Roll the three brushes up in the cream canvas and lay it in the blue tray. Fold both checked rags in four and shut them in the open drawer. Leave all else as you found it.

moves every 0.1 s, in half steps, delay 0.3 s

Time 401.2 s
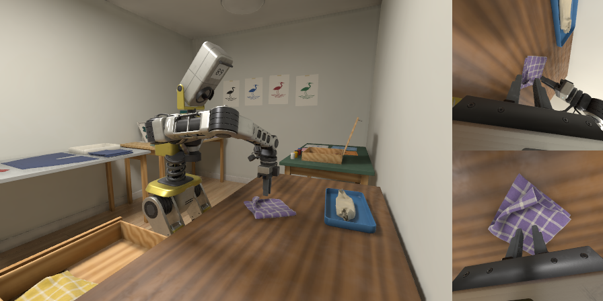C510 R542584479500600501549499587019e498506426 L552566532513569429513428432024e513518635

R497528505 L509494520
R499508502 L503500507498500499500
hold
L500500500
R499500502
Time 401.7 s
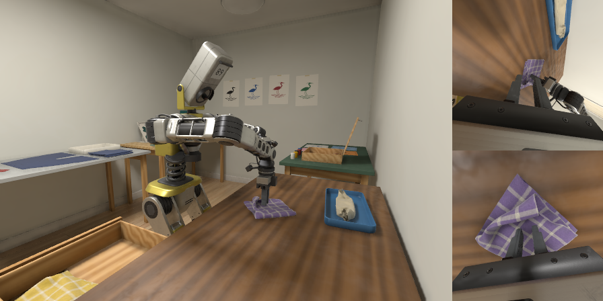C510 R541595482500600500543500590019e500513429 L555564540514566426513425435024e504519637

R490500505
R482500510
R476500511
R470502514
R466502516e501488503
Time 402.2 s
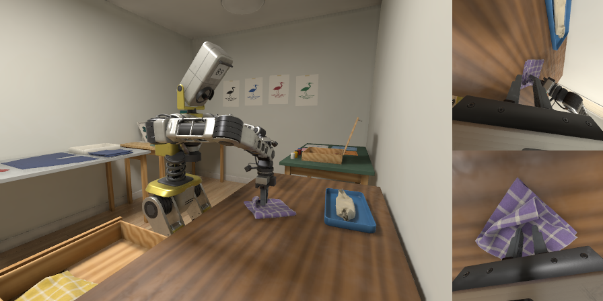C510 R539596483500600500543500590019e500513429 L555564540515566426513425436024e503519637

R465502518499500502500
R464500520
R461500520
R459500519
R459502519
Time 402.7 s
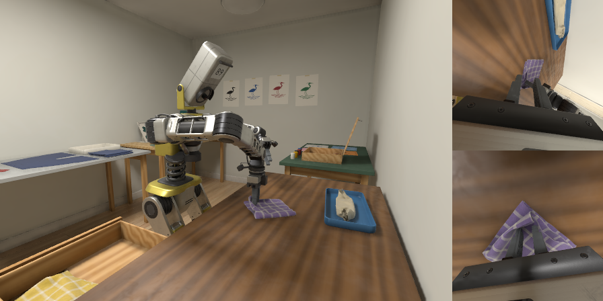C510 R530596487500600500543500590019e501510429 L555564540515566426513425436024e504519637

R462502519
R466500516
R474492512500496500500
R477486509500494500500
R481480507500494500500
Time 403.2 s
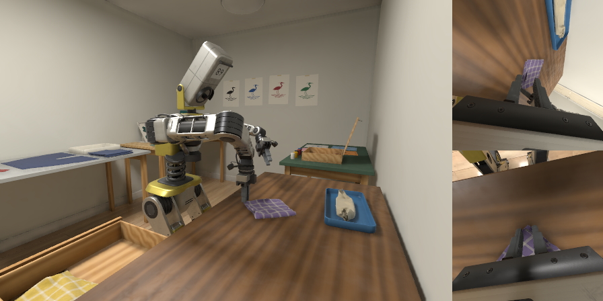C510 R520596493500600500543500590019e501510430 L555564540515566426513425436024e504519637

R487478506500494500500
R493484503
hold
hold
hold
